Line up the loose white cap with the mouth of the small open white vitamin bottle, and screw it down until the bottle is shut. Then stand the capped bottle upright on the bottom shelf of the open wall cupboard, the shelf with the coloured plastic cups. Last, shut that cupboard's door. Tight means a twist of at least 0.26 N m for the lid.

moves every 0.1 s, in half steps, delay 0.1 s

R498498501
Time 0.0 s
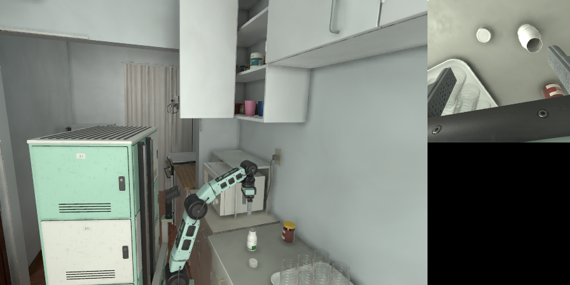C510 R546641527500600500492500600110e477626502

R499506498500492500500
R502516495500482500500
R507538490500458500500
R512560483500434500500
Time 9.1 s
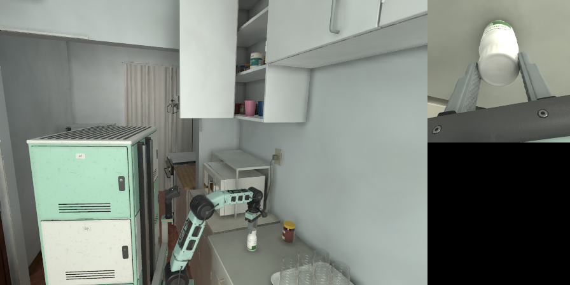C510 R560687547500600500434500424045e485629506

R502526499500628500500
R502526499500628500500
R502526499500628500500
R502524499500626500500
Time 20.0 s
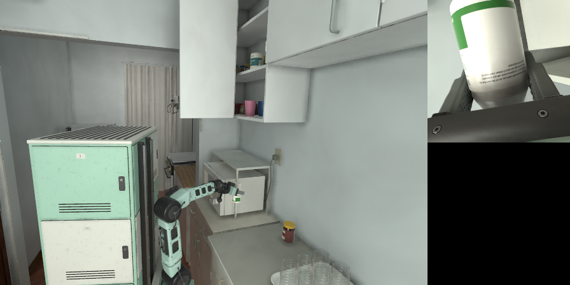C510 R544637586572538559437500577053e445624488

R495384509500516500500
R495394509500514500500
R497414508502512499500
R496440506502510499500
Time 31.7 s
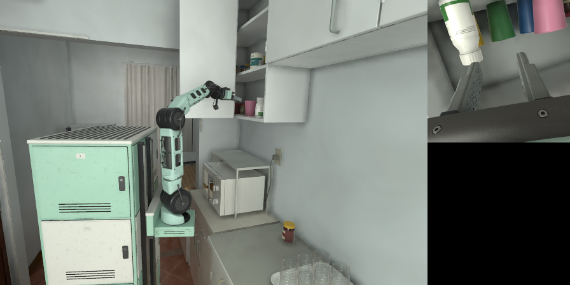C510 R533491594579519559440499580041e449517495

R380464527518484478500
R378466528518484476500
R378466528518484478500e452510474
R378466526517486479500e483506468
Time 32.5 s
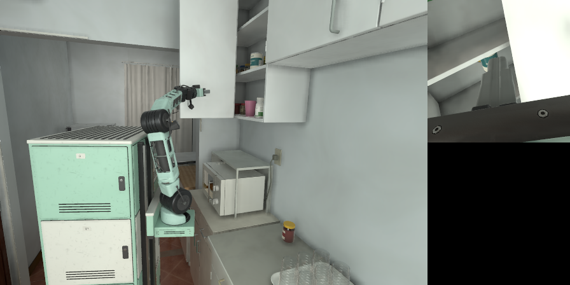C510 R486478602567487573427501568000e436520483

R379474501e515496508
R381474500e516494521
R379474501
R379476501
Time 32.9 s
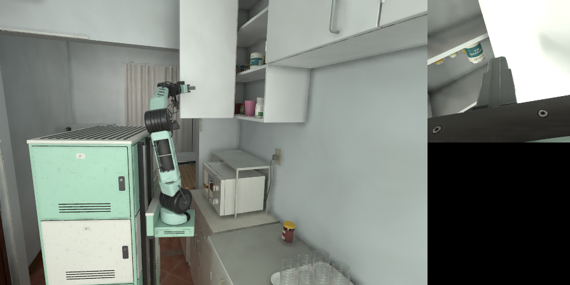C510 R463473602567486573426500568000e438519484

R384478501e532492564
R394478501e558492590
R421482502
R453488502
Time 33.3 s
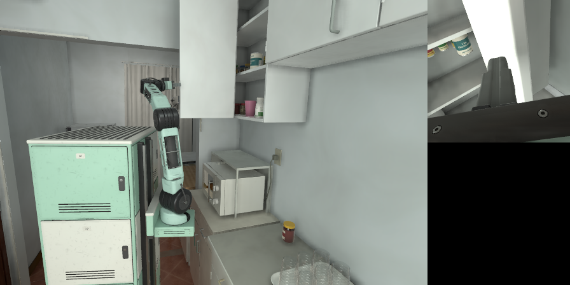C510 R441469601567487573426500568000e444518495

R477494502
hold
hold
hold
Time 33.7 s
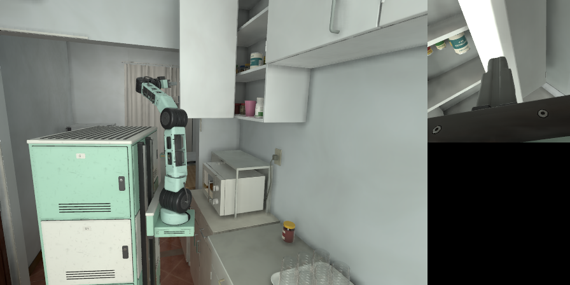C510 R437468601567487573426500568000e450518507

hold
hold
hold
R499502503
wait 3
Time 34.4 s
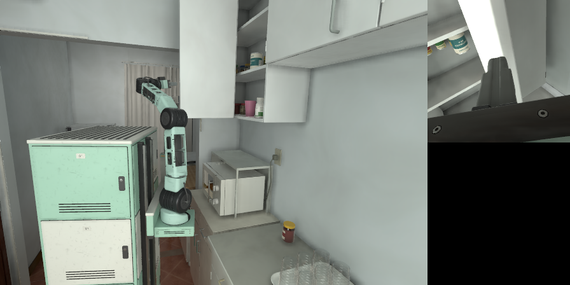C510 R437468602567486573426501568000e450518507

R493494514
R486490531
R481488559
R477484575
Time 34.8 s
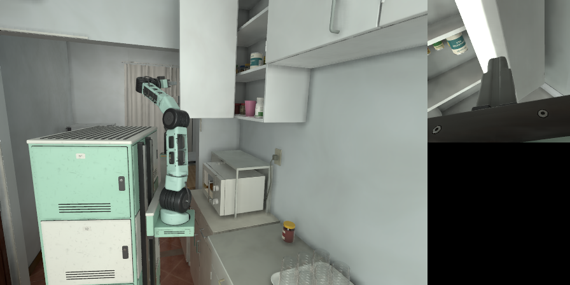C510 R436467605567487573426501567000e452519514

R495484580500502500500
R522484576
R550484545502502499500e505514535
R562484511502502499500
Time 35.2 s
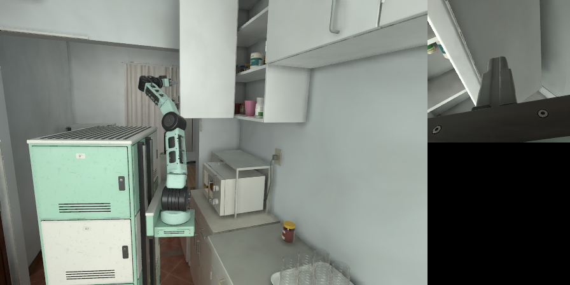C510 R437464620568487573427500568000e446525532

R565482461500504500500
R563482426498506501500
R562482405498508501500
R557484405497508504500e488466356
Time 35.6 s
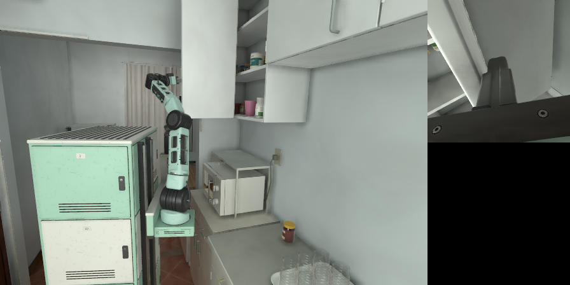C510 R449461612570487570429501571000e453522526

R560488410497510504500e438476344
R567488411497510504500e413492355
R578488413497512504500e422504386
R585482414498510505500
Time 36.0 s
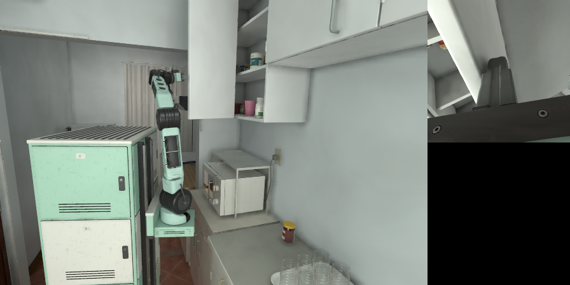C510 R462459595574489566434501575000e445518498

R591482420496510506500
R594484427495510504500
R597486435497512504500
R602484439497512504500
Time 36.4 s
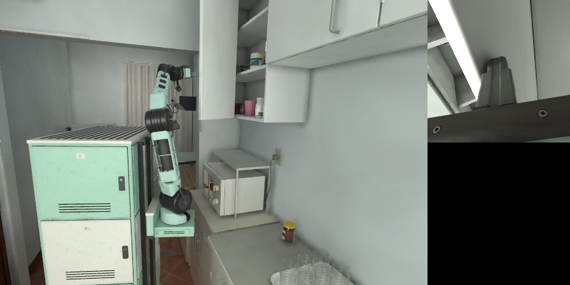C510 R479456580579493561439501579000e439519484

R603486447497512504500
R606486453497512504500
R608492461497512504500
R610498466497512504500
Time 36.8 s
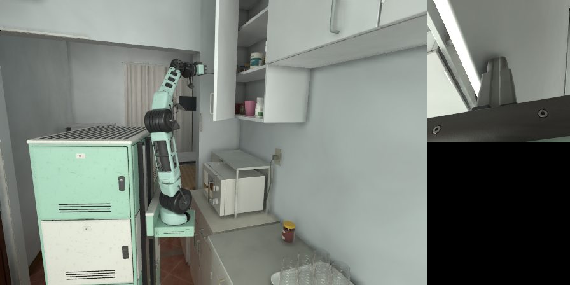C510 R500453570584496555445500584000e440519482

R613508473497510504500
R612518479499510503500
R606524486499510503500e525496510
R598526492499510503500
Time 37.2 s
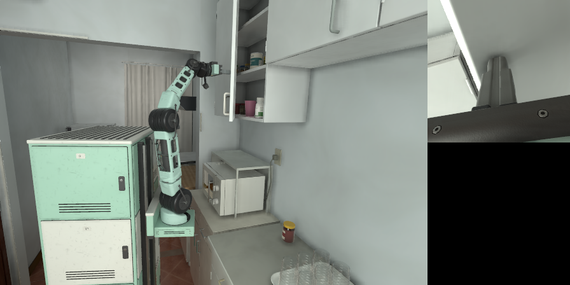C510 R519455565587498550450500587000e444518484

R586524500499508503500
R574522503499508503500
R563518503498508501500
R560518505498506501500
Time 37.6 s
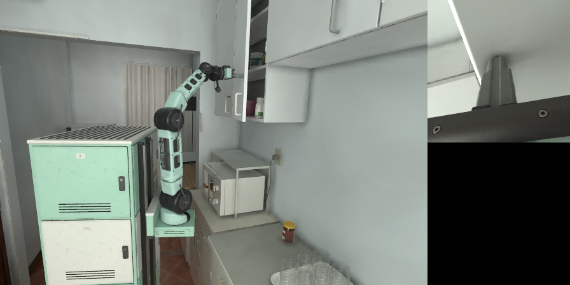C510 R539460564590501544456500590000e449518487

R559516508499506503500
R561518511499506503500
R556516511499506503500
R549516510498506501500
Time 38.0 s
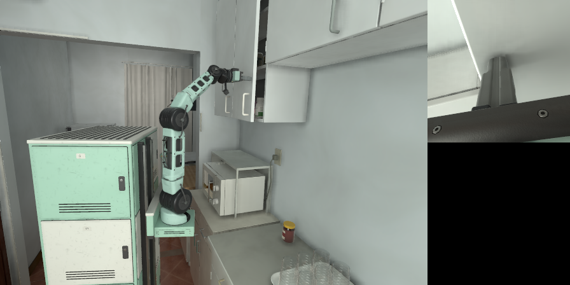C510 R549463565591502541459500591000e453517493

R537510509
R528508509500502500500
R523506507501502502500
R519504507
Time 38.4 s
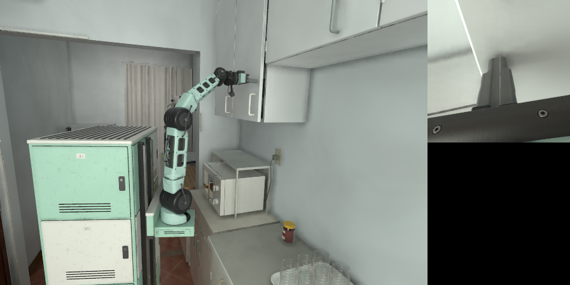C510 R558466567592503538462501592000e457517497

R517504508500502500500
R517504508
R514504507500502500500
R511502504
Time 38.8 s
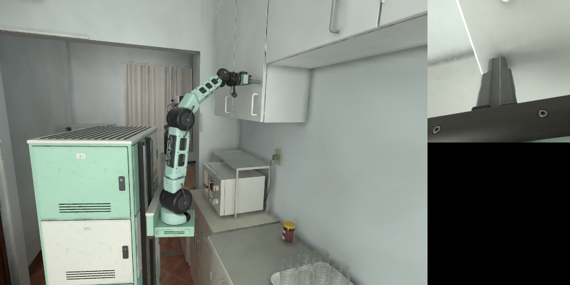C510 R562467568593503537463500593000e459517500

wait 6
R496498502
hold
hold
R496500500
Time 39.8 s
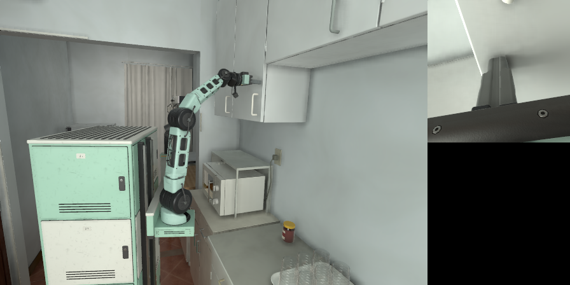C510 R563467569593504537463500593000e460518501

R488500499
R478498495
R462498489
R446498483500500500540
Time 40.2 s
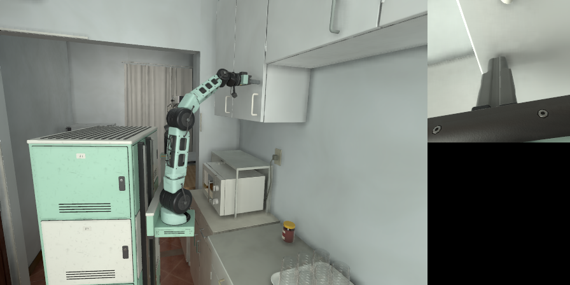C510 R562467568593503537463500593000e459517499

R427498477500500500540
R415498474498500501540
R417498475498500501540
R431500479500500500540
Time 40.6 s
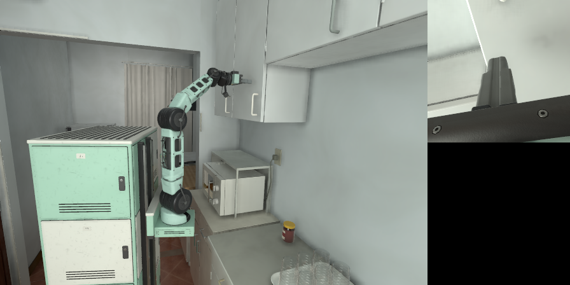C510 R547467563593504537463500593006e451517491

R451500485500500500540e478504468
R467500491500500500540e490502478
R483498497500500500540
R494500501500500500530
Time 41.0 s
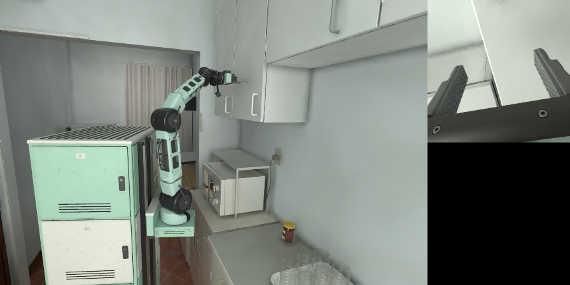C510 R538467560593503537463500593095e446518484

hold
hold
hold
hold
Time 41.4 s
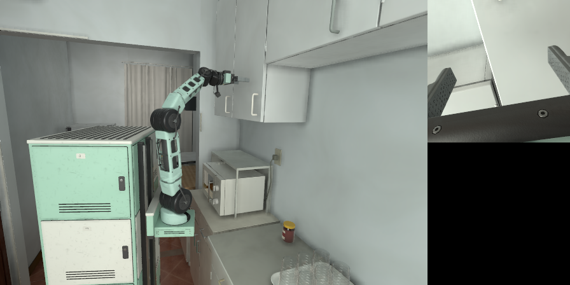C510 R538467560593503537463500593110e446518484

hold
hold
hold
hold
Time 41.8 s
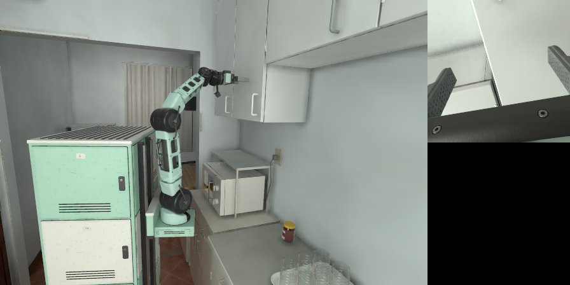C510 R538467560593503537463500593110e446518484

done
